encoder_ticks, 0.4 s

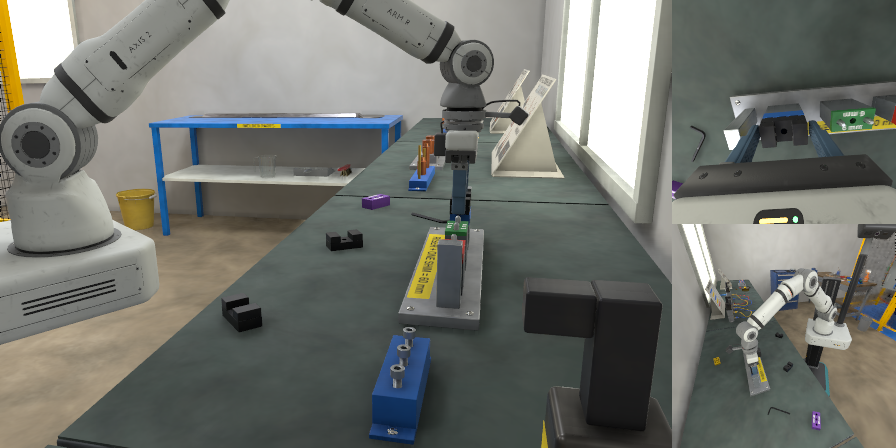R joints 35 45 76 0 59 21, 587 -368 92, -1 1 -100, -83 -56 1, 69. Torso joints 499. Base. Camera -192 -951 323, 63 73 -27, 75 -66 -2
2445,2560,2917,2047,2722,2288,69,499,0,0,2048

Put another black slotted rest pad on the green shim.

2446,2549,2912,2047,2739,2287,71,499,0,0,2048
